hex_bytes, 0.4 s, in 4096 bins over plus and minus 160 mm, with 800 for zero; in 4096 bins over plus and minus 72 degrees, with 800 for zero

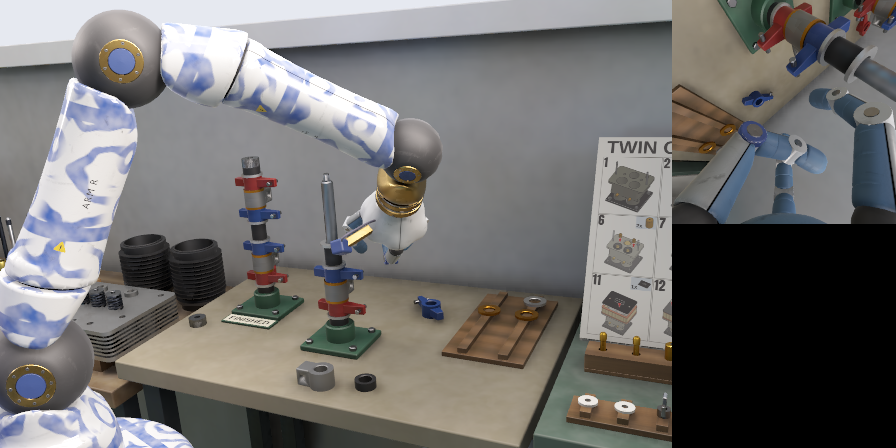R 43 335 957, -12 73 67, -5 -68 73, 51, tips 0 29 102, 31 18 147, -31 18 147. Base. Camera 1268, -2 28 96, 100 9 0

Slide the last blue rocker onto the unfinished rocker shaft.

5537D7BB58257CD7F4A46800800800800800800800800800800800800
